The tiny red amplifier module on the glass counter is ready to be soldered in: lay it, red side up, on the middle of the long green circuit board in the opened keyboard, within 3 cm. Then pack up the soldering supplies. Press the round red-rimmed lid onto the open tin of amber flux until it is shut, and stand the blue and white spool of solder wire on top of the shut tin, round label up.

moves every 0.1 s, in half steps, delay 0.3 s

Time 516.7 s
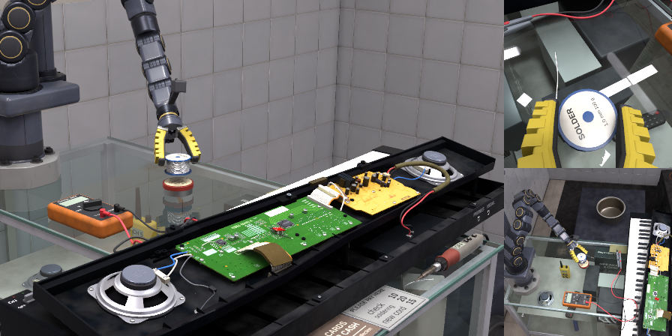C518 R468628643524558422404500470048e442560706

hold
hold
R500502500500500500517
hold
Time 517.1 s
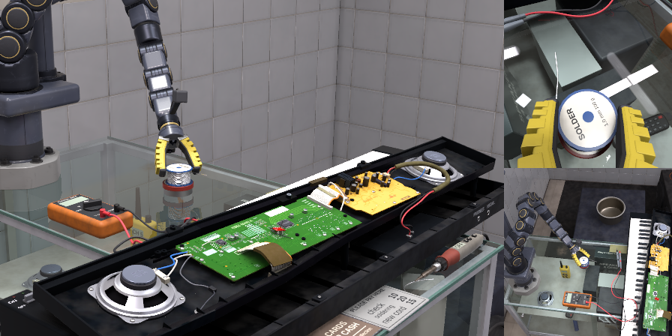C518 R468630641524558423405500470048e444561705

hold
hold
hold
hold
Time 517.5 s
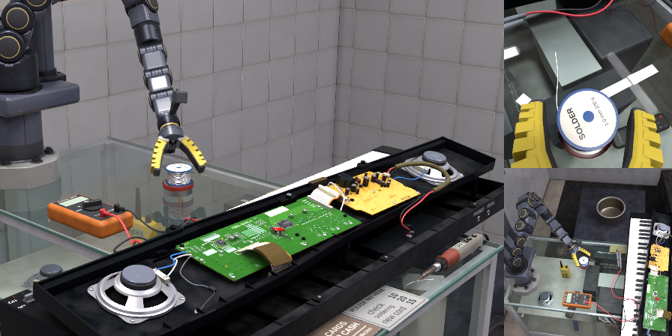C518 R468630641524558423405500470064e444562705

R499484503
R498464505500500500509
R497448515
R495440525500500500507
R492442529
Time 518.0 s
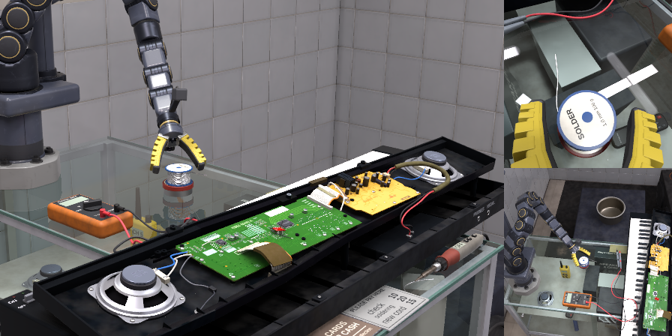C518 R468627641524558423405500470071e443558706

R491450527
R495466521
R496478513
R498488505
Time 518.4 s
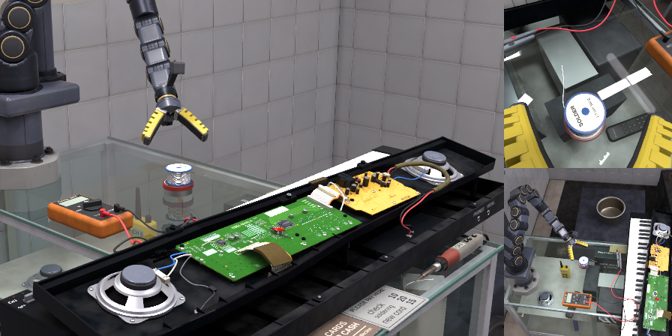C518 R466615647524559423405500470079e440545709

hold
hold
hold
hold
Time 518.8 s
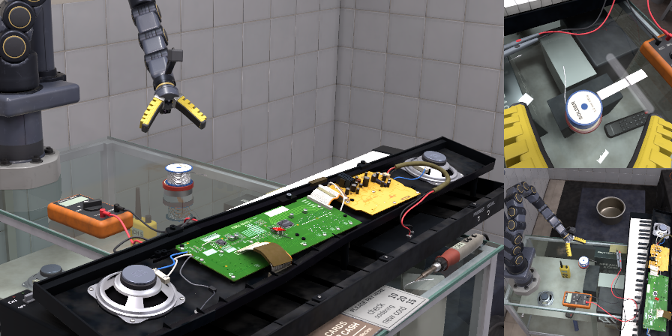C518 R466612648524558423405500470079e438542710

hold
hold
R501500502
hold
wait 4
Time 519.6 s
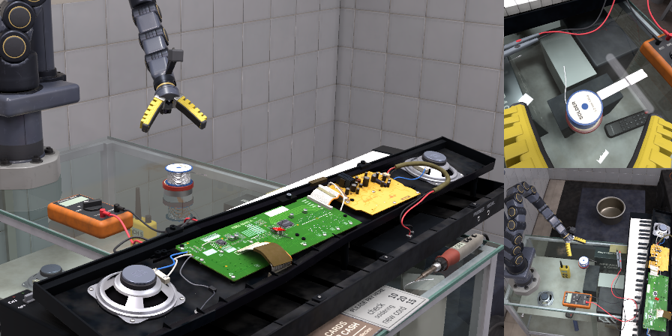C518 R466612649524558422405500470079e439542710

hold
hold
hold
hold
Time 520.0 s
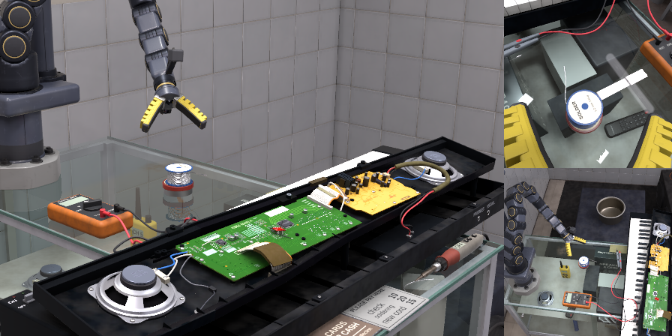C518 R466612649524558422405500470079e439542710

hold
hold
hold
hold
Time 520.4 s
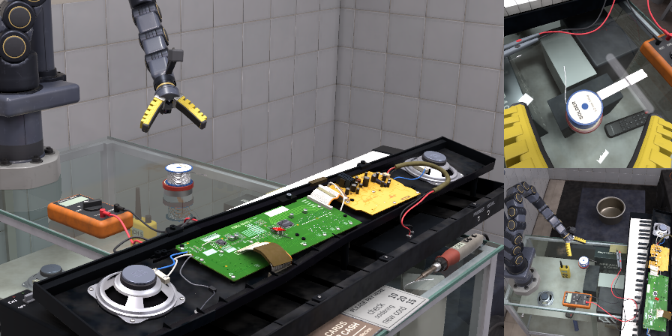C518 R466612649524558422405500470079e439542710

done
